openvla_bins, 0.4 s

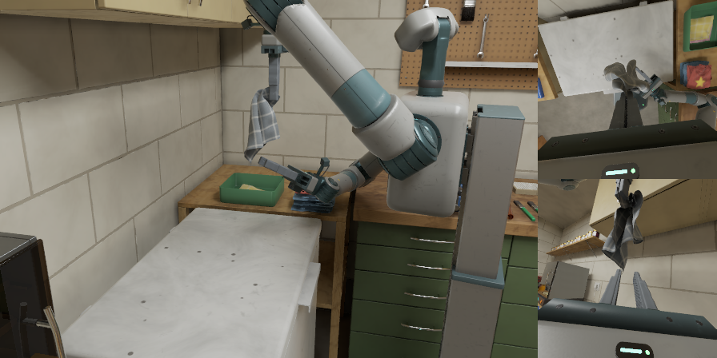R -10 -50 1370, -79 -34 -51, -44 -27 86, 28. L 15 -239 1273, -1 95 30, 23 -29 93, 2. Base. Camera 665, 1 -95 -30

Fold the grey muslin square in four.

130 129 120 128 128 128 56 133 129 127 128 128 128 0 128 128 128
